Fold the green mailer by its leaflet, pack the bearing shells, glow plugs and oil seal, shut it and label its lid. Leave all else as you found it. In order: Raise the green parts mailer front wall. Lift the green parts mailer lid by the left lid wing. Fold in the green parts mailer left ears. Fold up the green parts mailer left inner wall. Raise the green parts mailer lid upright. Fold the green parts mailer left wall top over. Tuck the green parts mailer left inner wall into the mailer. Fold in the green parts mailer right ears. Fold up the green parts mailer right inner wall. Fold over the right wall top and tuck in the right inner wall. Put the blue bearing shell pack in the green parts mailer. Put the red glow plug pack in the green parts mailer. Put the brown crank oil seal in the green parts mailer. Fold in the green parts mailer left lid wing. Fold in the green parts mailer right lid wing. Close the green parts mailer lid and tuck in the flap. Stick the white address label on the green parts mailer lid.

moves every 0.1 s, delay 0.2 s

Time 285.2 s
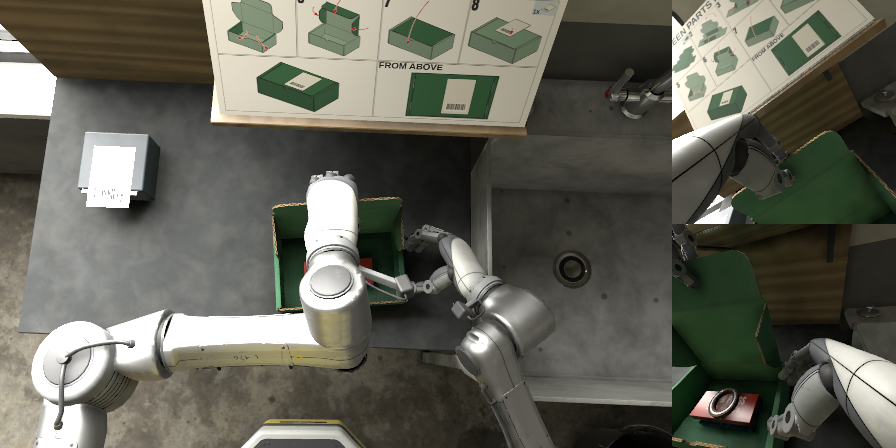C578 R534750286433574498507509599052t513516634i524584635m506585635r489585631e588742182 L503708304499596526505526404000t517458633i524445636m506444634r489443631e422690245

Rt500501500 Lt494479492
Rt500502500 Lt494478492
Lt494478491
Lt494478491
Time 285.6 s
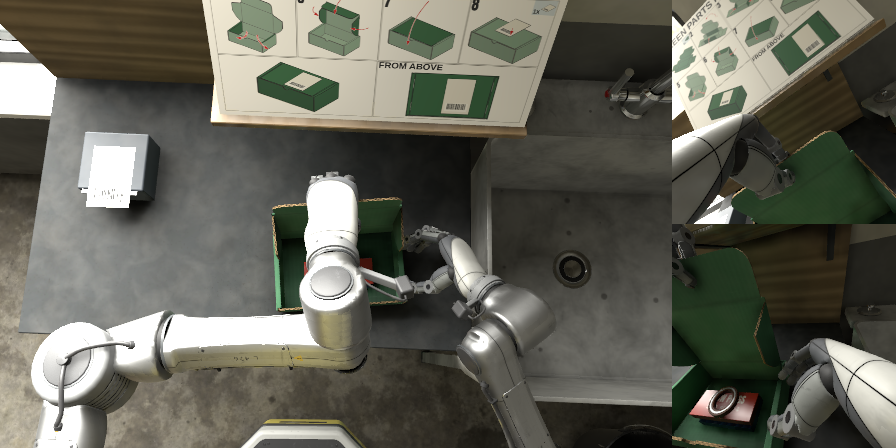C578 R534750286433574497507510599052t513516634i524584635m506585635r489585631e588742182 L503708304499596526505526404000t517458634i524445636m506444634r489443631e422690245

Ri501500500 Lt494478491
Rt500503500 Lt494478490i496520490m500508495
L500504498503500500500t496468484i495525486m499511493r500505498
L500503495507500501500t496467484
L500502493510499501500t496467484m499511494r500505498
Rt501504500 L499501492511499501500t496466483m500512493
Ri500501500 L499502492512500501500t496466483
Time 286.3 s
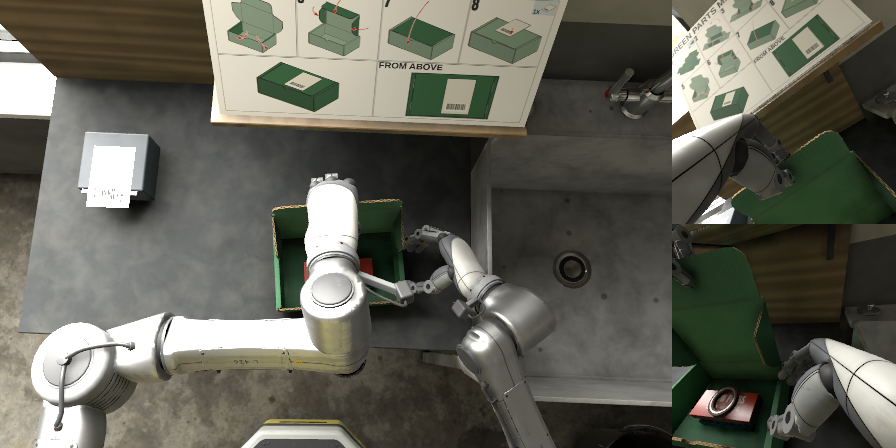C578 R534750286433574497507510599052t513516634i525584635m506585635r489585631e588742182 L503708303498596529505529405000t517458633i525445635m506444633r489443631e421691244

L499503492515500501500t496466483
L499503492516499501500t496466483m504514491r501505498
Rt501505501 L499504492517499501500t496466483e497506498
L499505493516500501500t496466483m503514492
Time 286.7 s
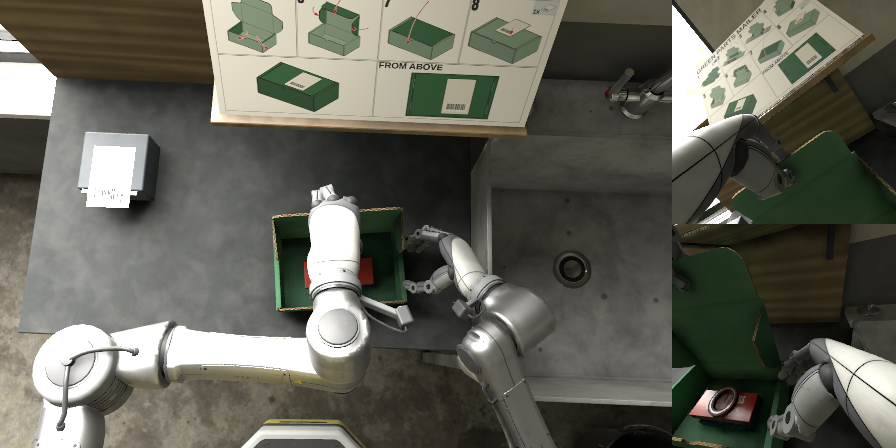C578 R534750286433574497507510599052t513516634i525584635m506585635r489585631e588742182 L503708300497588548505548412000t517458633i525446635m502445633r488444631e420694243

L499505493515500501500t496466483i494525486m501513493r500507497
Rt501505500 L499505494514500500500t496466483m501512493
L499505495513500500500t496467484m499511494
L499505495513500501500t496466484m496508496
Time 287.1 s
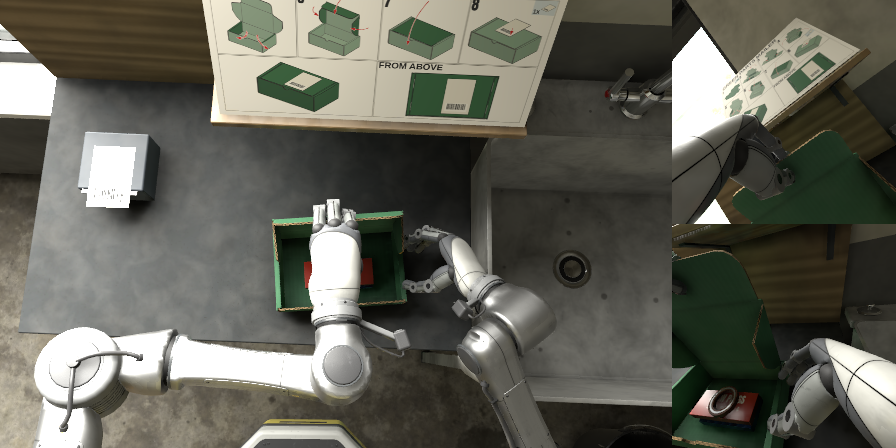C578 R534750286433574497507510599052t513516635i525585635m506585635r489585631e588742182 L503709297496575566504566425000t517458633i525445635m507444634r489443631e419697243

L500506495513499501500t496467484e502505498
L499507495512499501500t496467483m498510494e503505498
Rt501505499 L499508496511500500500t496467484m499512493e502505498
L499509498509500500500t496467484
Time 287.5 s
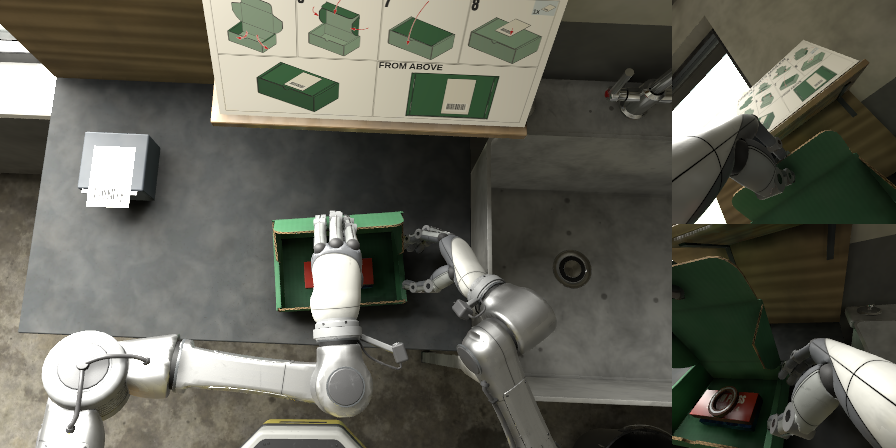C578 R534750286433574497507510599052t513516635i525585635m506585635r489585631e588742182 L504710295495562579504579438000t517458633i525445635m506444634r488443631e419699242

L499511498506500500500t496467484
R498505500t501506500 L499513499506500500500t496467484m501513493
L498515500506500501500t496467484m501513492
Ri500499500 L498516501506500501500t496467484m499511494
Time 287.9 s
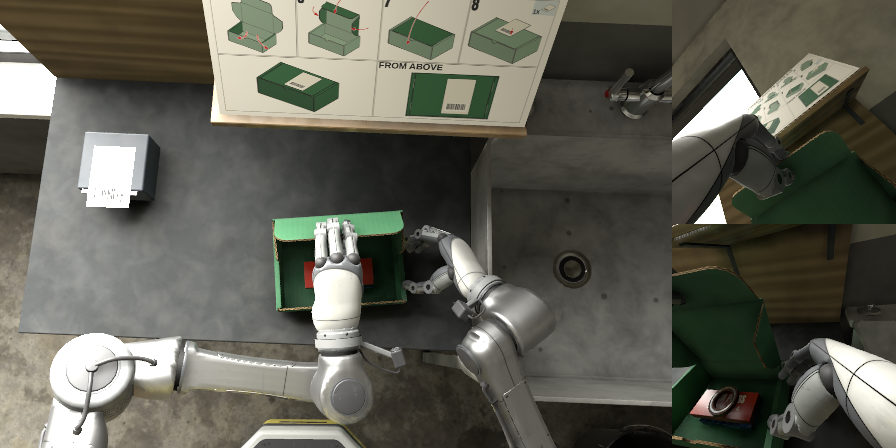C578 R534750286433574497507510599052t513517634i525585635m506585635r489585631e588742182 L504711294495552585503586448000t517457633i525445635m505444634r488443631e420701241

L499516502507500500500t496466483m497508496
L499516502508500500500t496466483m498509496
L498515502510500501500t496465483m499510495r500504498
L499515502511500501500t496465483e504517492
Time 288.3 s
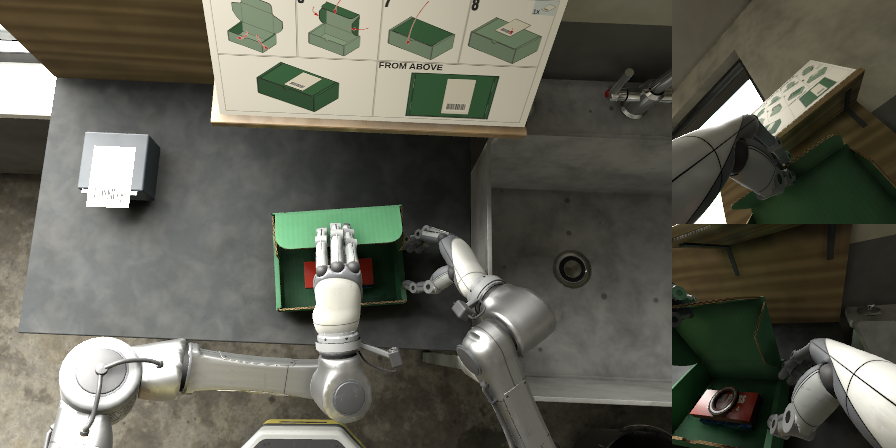C578 R534750286433574497507510599052t513517634i525584635m506585635r489585631e588742182 L504716294494542591503591458000t517459634i525445635m506445633r489445630e421704239

L498516502512500501500t496465483e504523488
L498514502508501501500t496465482m500512493e502518490
Lt505461479i494523488m501510495
L498507501499500500500t505461479
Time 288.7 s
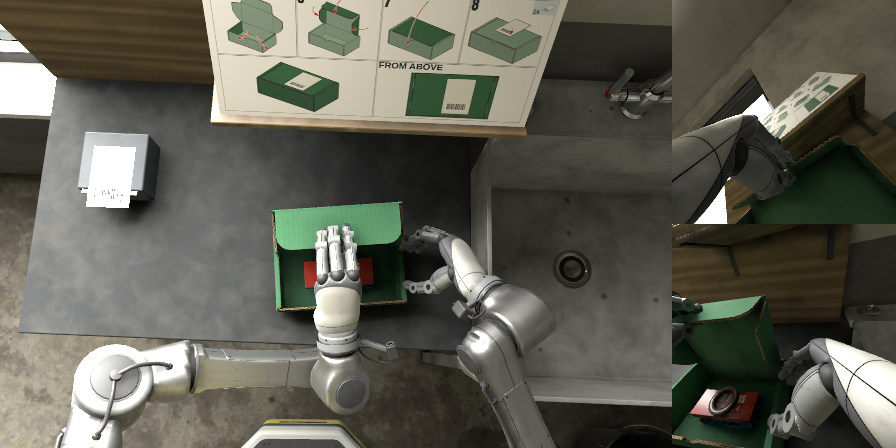C578 R534750286433574497507510599051t513517634i525584635m506585635r489585631e588742182 L504719294494525597502597476000t517459634i525445635m505444634r488445630e423711236

Lt505461479
Lt505462479
Lt505462479
Lt505462479i493525487
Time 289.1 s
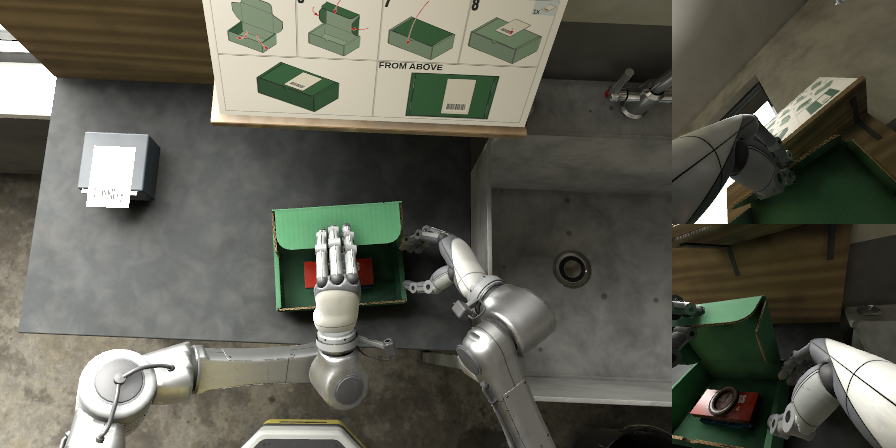C578 R534750286433574497507510599051t513517634i525584635m506585635r489585631e588741182 L504720294494520598501598480000t517458634i526444636m505443634r488444631e423712235

Lt505462479
L499500501500500500500t505462479
Lt505462479m500512494
Lt506462479
Lt506462479
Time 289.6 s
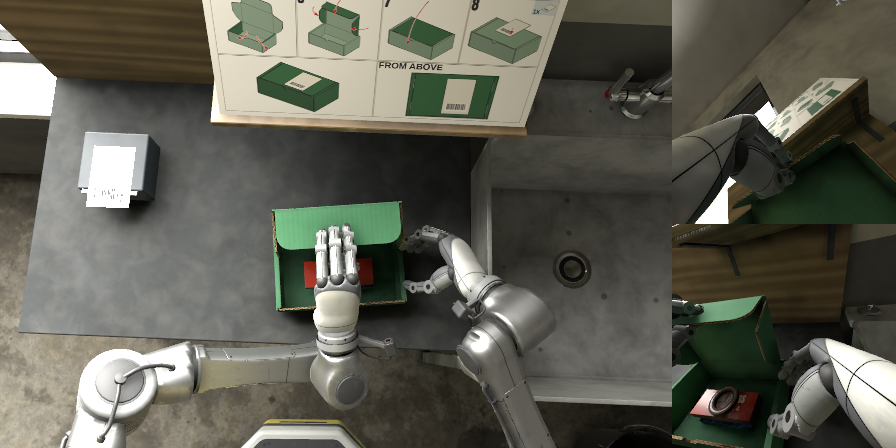C578 R534750286433574497507510599051t513517634i525584635m506585635r489585631e588741182 L504720294494518598502598482000t517458634i525444636m506444634r488444631e423712235

Lt506462479
L499500500500500500500t506462479
Lt506462479
Lt506462479
Lt506462479
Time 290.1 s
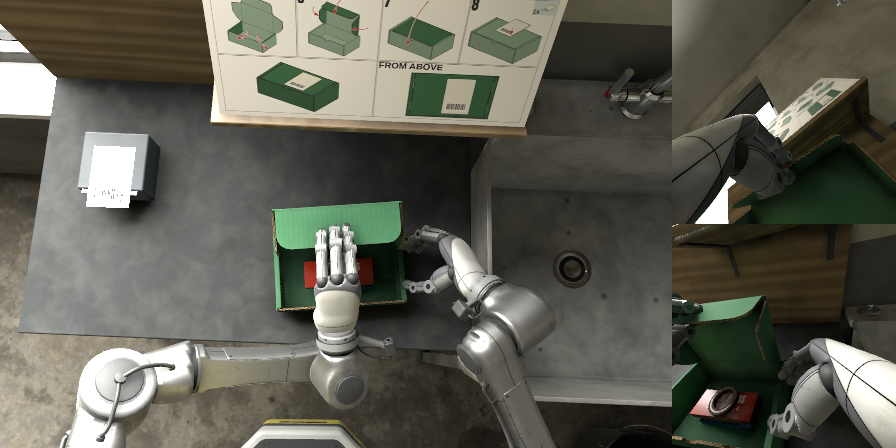C578 R534750286433574497507510599051t513517634i525584635m506585635r489585631e588741182 L504719294494518598502598482000t517458634i525444636m506444634r488444631e423712236

Rt501507500 L499500500500500500500t506462479
Lt506462479
Lt507462480i494523488
Lt507462480
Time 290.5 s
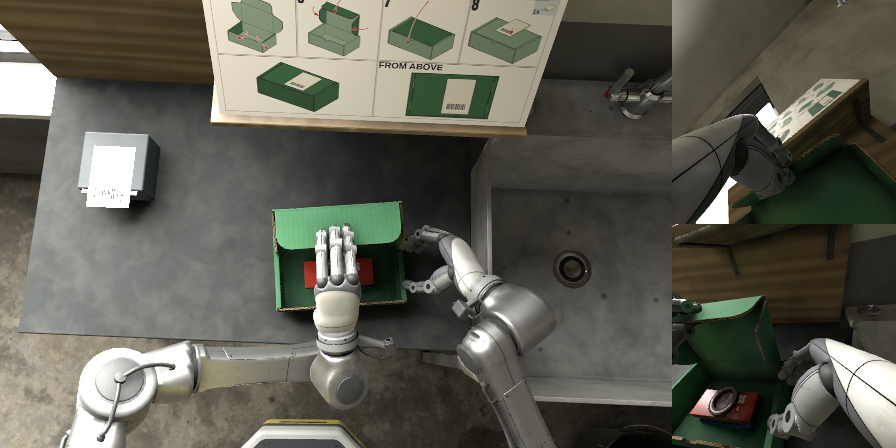C578 R534750286433574497507510599051t513517634i525584635m506585635r489585631e588741182 L504719294494518598502598482000t517458634i525445636m506444634r488444631e423712236

Lt507462479
Rt501507499 Lt503480492i497512495m500506498r500503499
Lt500501500i500501500m500501500r500501500
Li500499500m500499500r500499500
Lt500501500
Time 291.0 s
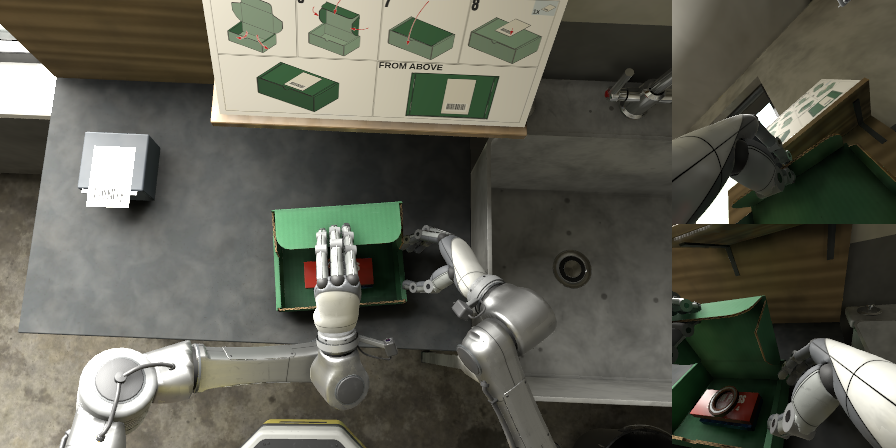C578 R534750286433574497507510599051t513517634i525584635m506585635r489585631e588741182 L504719294494518598501598482000t517458634i525444636m506443635r488444631e423712236

Ri500501500 Li500499499m500499499r500499499
Lt500501499m500499499r500499500
Lt499504499i500496499m500496499r500495500
Lt499504500i500493499m500494500r500493500
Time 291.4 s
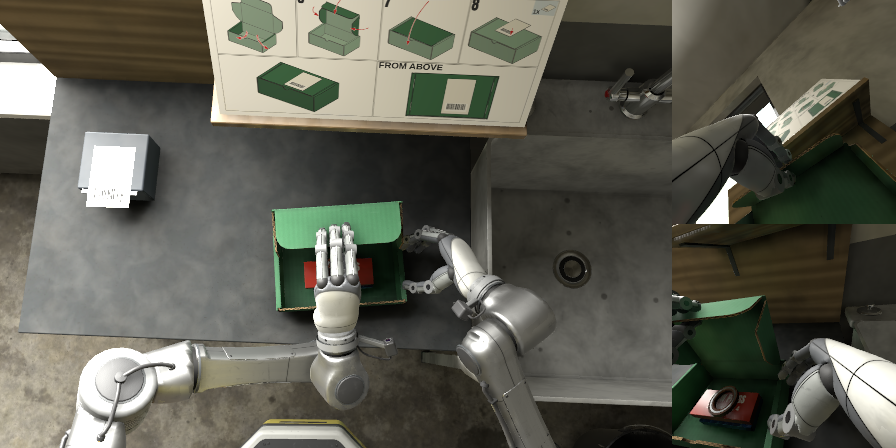C578 R534750286433574497507510599051t513517634i525584635m506585635r489585631e588742182 L504719294494518598501598482002t517460634i525441636m506441635r488442631e423712236

Ri499501500 Li499493499m500494501r500492500
Lt500500501m500496501r501494500
Rt501508500 L499498499493500499500t499504501i499493500m500493501r501492500
L499496496485500499500t499507500i499491499m500490500r501489500
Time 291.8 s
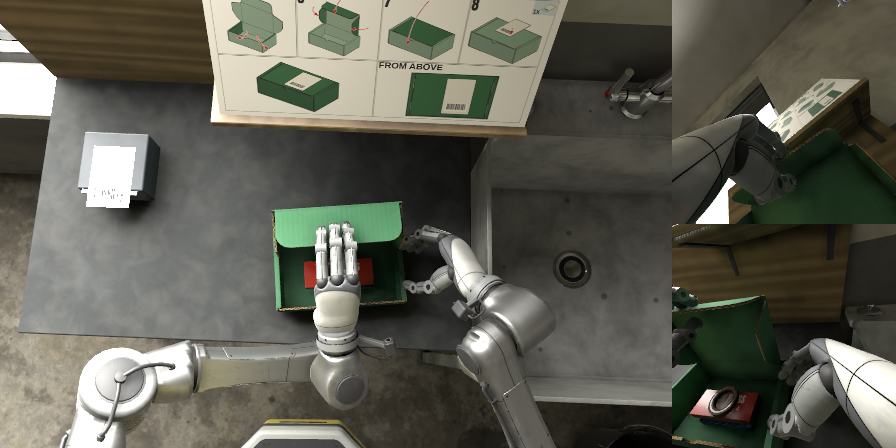C578 R534750286433574497507510599052t513517634i525585635m506585635r489585631e588742182 L504719294494518598501598482014t516464634i525434635m506434635r488434631e423712236

L499491493481501499500t498510500i499487499m500486499
Ri501500500 L500485493481500499500t498511500i499486499m499485499r500493500e493493504
L500481493481500498500t499509500i500492500m500493500r499496500e497491505
L500480493481500498500i501500501m500501500e499492504
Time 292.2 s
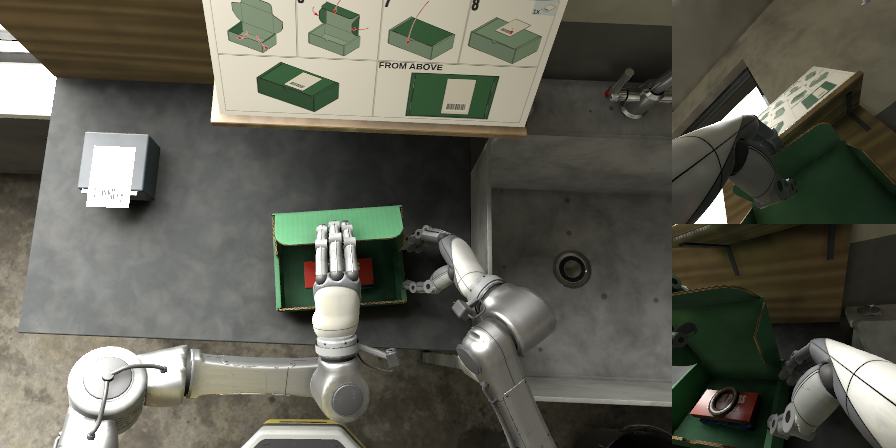C578 R534750286433574497507511599052t513517634i524585635m506585635r489585631e588741182 L504717292494539592502592461034t515471634i524421634m506421635r489422631e420712236

L500479492481500498500e502492504
L500477489481500499500i501504501m500503500
L500475494481500499500
L500473506482499498500
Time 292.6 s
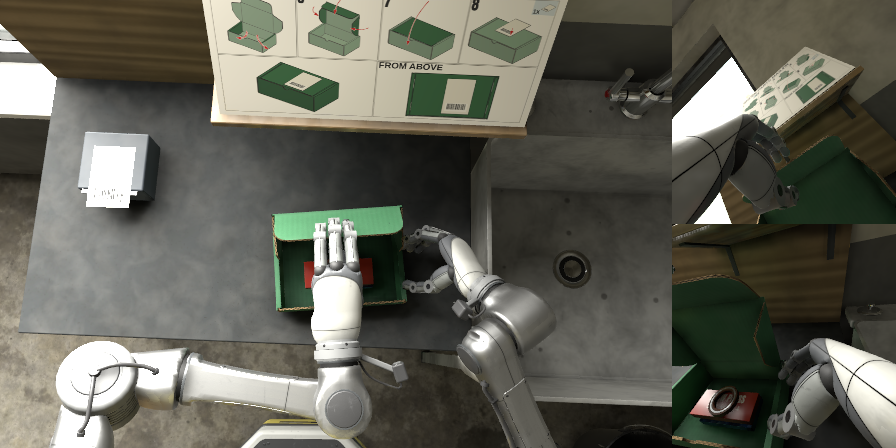C578 R534750286433574497507511599052t513517634i525585635m506585635r489585631e588741182 L504710288496564577504577436043t514478634i525418635m506419635r488419631e420708238

L499474517481499498500
L498477524481500499500e508478509
L498485525482500499500
L497497522482500498500e506485505
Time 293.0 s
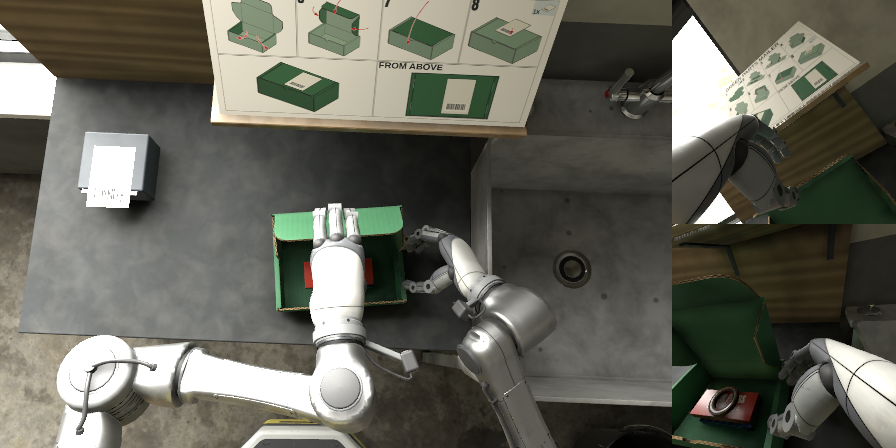C578 R534750286433574497507511599052t513517634i525585635m506585635r489585631e588742182 L504700291496583556505556417043t514479634i525420635m506419635r488419631e424703240

Rt501509499 L497506518481500498500e501482506
L497510517481500498500e501482506
L498508513486500498500
L498504506494500499500
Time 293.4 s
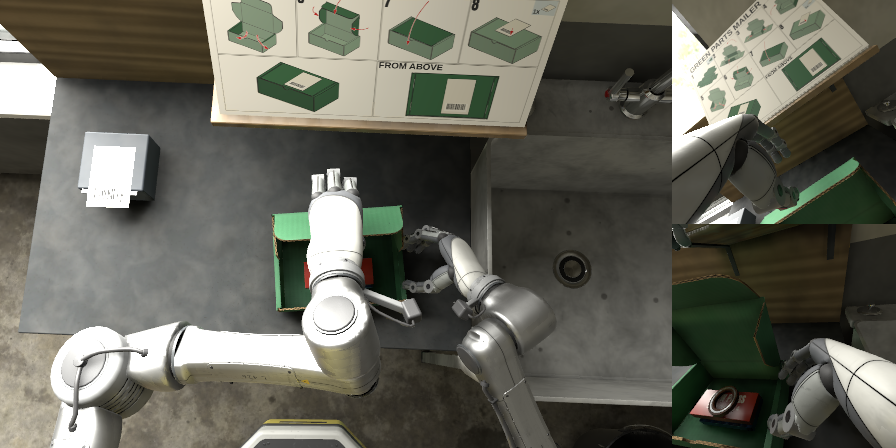C578 R534750286433574497507511599052t513517634i525585635m506585635r489585631e588741182 L504700299498595530506530405043t514479634i525420635m506419635r488419631e426695243

hold
hold
hold
Ri499499500
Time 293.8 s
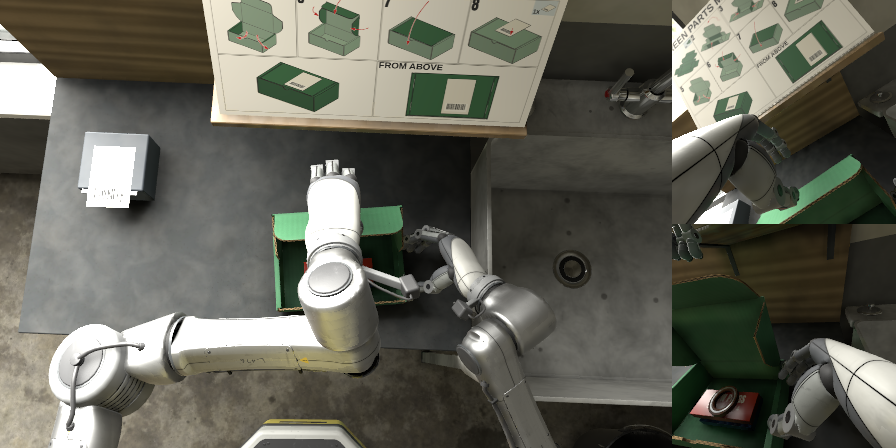C578 R534750286433574497507511599052t513517634i525585635m506585635r489585631e588741182 L504702301499598521506521402043t514479634i525420635m506419635r488419631e426692244

hold
L498500501
L498500502
Ri500500501
L499500500
hold
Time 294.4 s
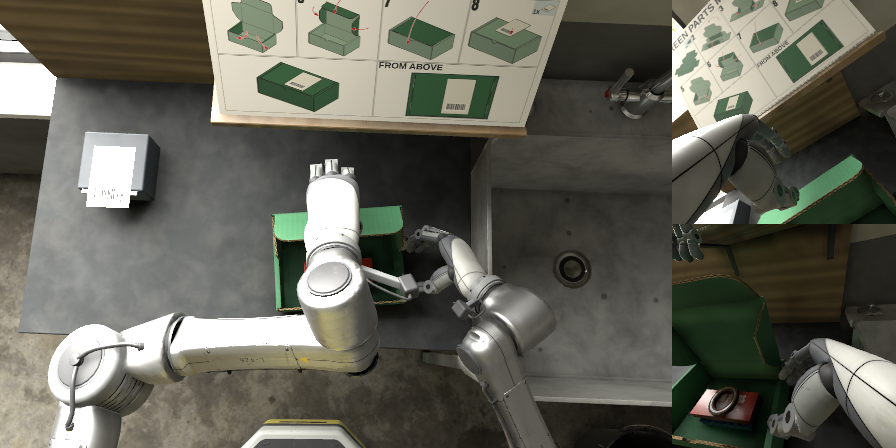C578 R534750286433574497507510599051t513517634i524584635m506585635r489585631e588741182 L503702302499598521506521402043t514479634i525420635m506419635r488419631e426692244

Ri501500500 L499501500499500500500
L499507501495500499500
L499515501490500499500e501497501
Ri501501500 L499517497489499499500e498493502
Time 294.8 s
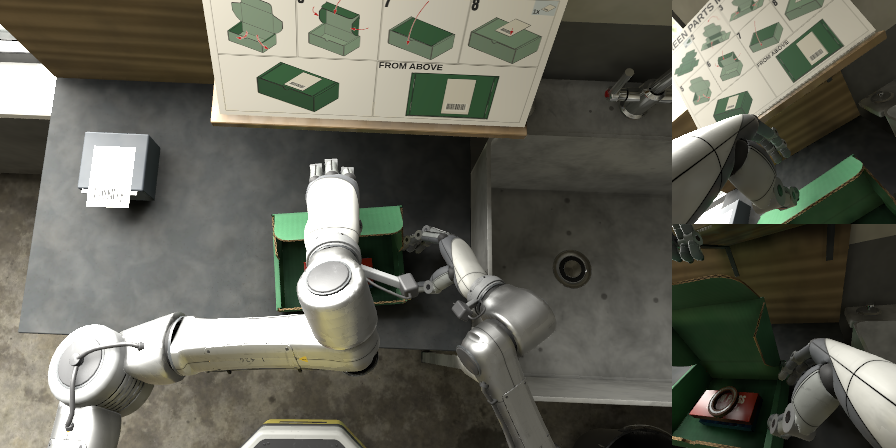C578 R534750286433574497507510599051t513517634i524584636m506585635r489585631e588742182 L503702302499598521506521402043t514479634i525420635m506419635r488419631e426692244

Rt501509500 L499514491492499499500e496497501
L500515488493500499500
L500517489493500499500
L500518493492500500500t500501500
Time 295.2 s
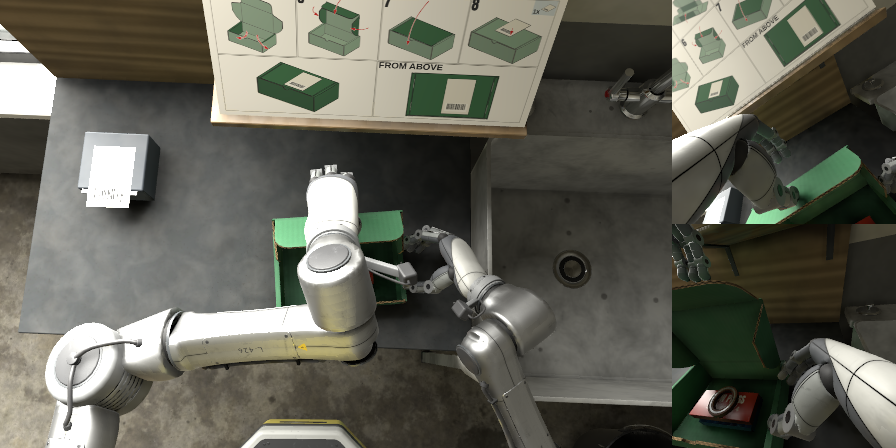C578 R534750286433574497507510599051t513517634i525584636m506585635r489585631e588742182 L503709300500600508507508401042t514478634i525420635m506419635r488419631e426691244

Ri499500499 L499518496491500500500e500502499
L499518498491500499500e497494502
Ri499500500 L499516500493500499500e497495502
L499515500495500499500
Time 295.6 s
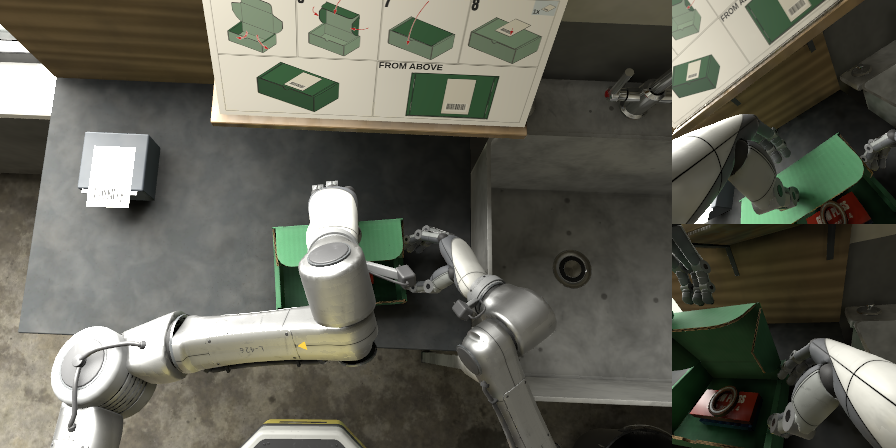C578 R534750286433574497507510599051t513517634i525585636m506585635r489585631e588741182 L504716296500600496507496400043t514479634i525420635m506419635r488419631e426694243

Rt501508499 L499515499497500500500
L499513495500500500500t500498500
L500510490504500500500
L500509488506500500500
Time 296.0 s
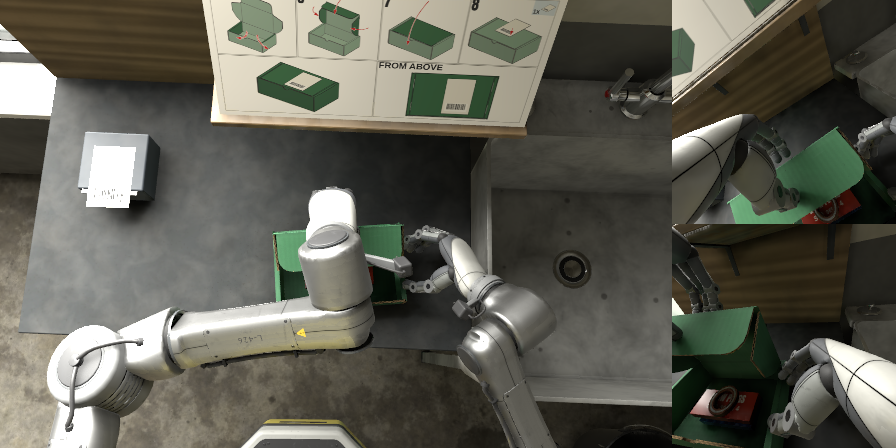C578 R534750286433574497507511599051t513518634i524585636m506585635r489585631e588742182 L504722295501599487507487401045t513481634i525420635m506419635r488419631e425694243

L500508488506500501500t500497500
L499506491504500501500
Rt501507499i501500500 L499504496502500500500
hold
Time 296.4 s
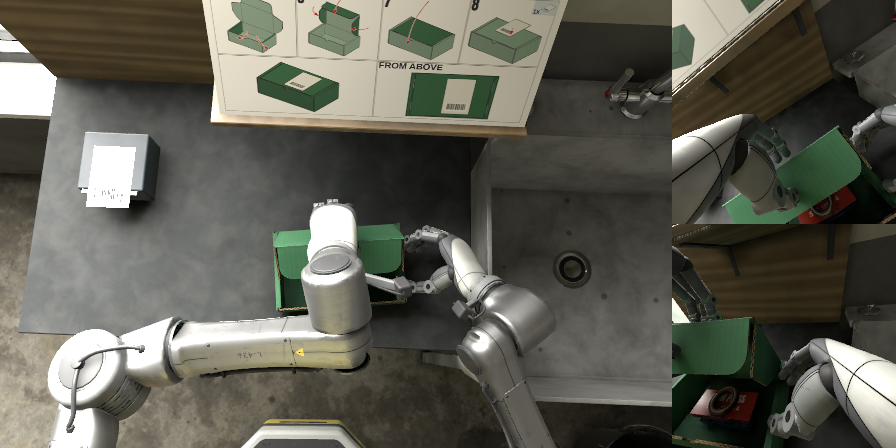C578 R534750286433574497507510599051t513517634i524585636m506585635r489585631e588742182 L504726291500600493507493400044t514480634i525420635m506419635r488419631e424698242

hold
hold
L499507493503500500500
Rt501507500 L499513485507500500500
